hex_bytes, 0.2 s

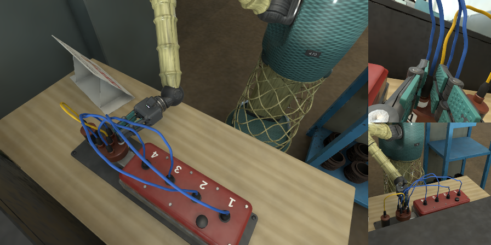R -200 545 354, -70 2 -71, -71 0 70, 15. Camera 1566, 1 81 59, 100 -1 0

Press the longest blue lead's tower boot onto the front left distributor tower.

7C77FE7FD800800800ECB
